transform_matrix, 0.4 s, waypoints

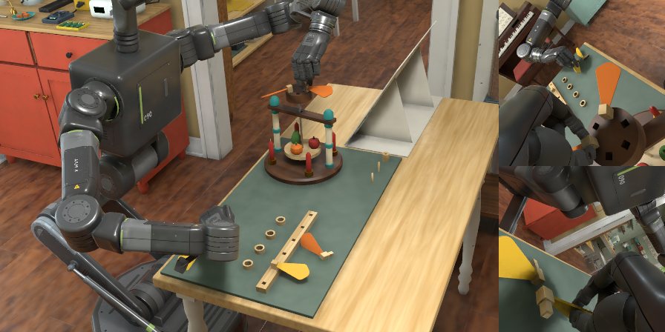R 424 -250 48, -5 55 -83, -76 52 39, 0, tips 15 40 124, 18 53 126, 6 43 67, -10 40 59, -21 39 54. L 472 170 265, 5 -2 -100, 23 97 0, 0, tips 15 -37 124, 16 -59 125, 7 -45 63, -10 -43 56, -22 -42 51. Base. Camera 1084 -1247 955, -42 74 -52, 89 45 -8
right matrix: -0.646 -0.762 -0.045 0.424 -0.651 0.520 0.553 -0.250 -0.397 0.387 -0.832 0.048; gripper: 0.000; thumb: 0.015 0.040 0.124; index: 0.018 0.053 0.126; middle: 0.006 0.043 0.067; ring: -0.010 0.040 0.059; little: -0.021 0.039 0.054
left matrix: -0.971 0.231 0.054 0.472 0.231 0.973 -0.016 0.170 -0.056 -0.003 -0.998 0.265; gripper: 0.000; thumb: 0.015 -0.037 0.124; index: 0.016 -0.059 0.125; middle: 0.007 -0.045 0.063; ring: -0.010 -0.043 0.056; little: -0.022 -0.042 0.051
base: 0.000 0.000 0.000

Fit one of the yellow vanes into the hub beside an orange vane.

right matrix: -0.647 -0.761 -0.046 0.424 -0.651 0.520 0.553 -0.249 -0.398 0.387 -0.832 0.069; thumb: 0.018 0.052 0.120; index: 0.019 0.038 0.119; middle: 0.006 0.044 0.063; ring: -0.011 0.042 0.056; little: -0.021 0.041 0.051
left matrix: -0.971 0.232 0.054 0.472 0.231 0.973 -0.016 0.170 -0.057 -0.003 -0.998 0.265; thumb: 0.016 -0.050 0.119; index: 0.018 -0.047 0.121; ring: -0.011 -0.043 0.056; little: -0.021 -0.041 0.052
